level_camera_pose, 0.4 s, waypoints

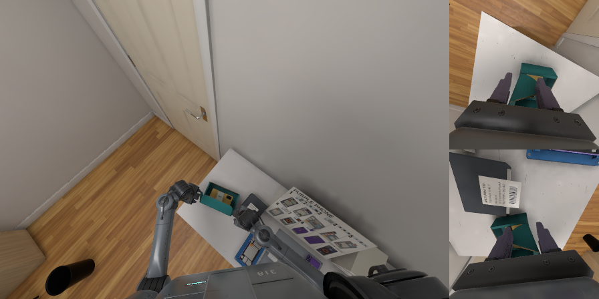R 75 890 -37, -12 99 5, -40 0 -92, 50. L -163 888 63, 12 99 -5, 38 0 92, 50. Base. Head -7 69. Camera 1863, 0 93 36, 100 0 0
R519722241488599505460500408050 L459722266512599495538500592050 B500500500 E500500

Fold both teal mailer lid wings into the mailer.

R511723242480597515441501419050 L466723262525597496517499598050
